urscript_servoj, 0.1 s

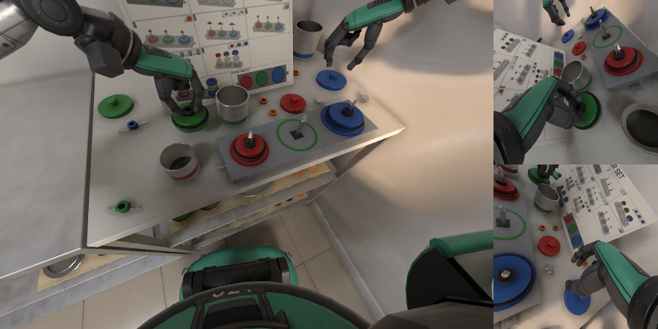R joints 125 62 -107 74 129 -70 -56, 598 -332 111, 0 1 -100, 46 89 1, 39, tips 15 20 124, 24 74 125, 6 74 125, -10 40 66, -21 39 60. L joints 89 52 -66 114 88 -67 -3, 503 74 77, 0 -1 -100, -46 89 -1, 19, tips 15 -28 124, 24 -63 126, 6 -62 125, -10 -40 59, -21 -40 54. Torso joints 151. Base. Camera 183 -11 350, 48 -10 -87, -14 -99 4
servoj([2.1749, 1.0883, -1.8753, 1.2990, 2.2535, -1.2290, -0.9802]) # right
rq_move(151) # right
set_thumb([0.015, 0.020, 0.124]) # right
set_index([0.024, 0.074, 0.125]) # right
set_middle([0.006, 0.074, 0.125]) # right
set_ring([-0.010, 0.040, 0.066]) # right
set_little([-0.021, 0.039, 0.060]) # right
servoj([1.5485, 0.9039, -1.1569, 1.9833, 1.5310, -1.1621, -0.0550]) # left
rq_move(204) # left
set_thumb([0.015, -0.028, 0.124]) # left
set_index([0.024, -0.063, 0.126]) # left
set_middle([0.006, -0.062, 0.125]) # left
set_ring([-0.010, -0.040, 0.059]) # left
set_little([-0.021, -0.040, 0.054]) # left
set_torso([0.151])
set_base([0.000, 0.000, 0.0000])

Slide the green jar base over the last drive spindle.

servoj([2.1704, 1.0879, -1.8764, 1.2974, 2.2547, -1.2265, -0.9832]) # right
set_thumb([0.015, 0.019, 0.124]) # right
set_ring([-0.010, 0.041, 0.066]) # right
servoj([1.6429, 0.8268, -1.1175, 1.9889, 1.5733, -1.2627, 0.0452]) # left
rq_move(244) # left
set_thumb([0.017, -0.050, 0.118]) # left
set_index([0.022, -0.051, 0.122]) # left
set_middle([0.005, -0.053, 0.122]) # left
set_ring([-0.010, -0.041, 0.057]) # left
set_little([-0.021, -0.041, 0.052]) # left
set_torso([0.152])
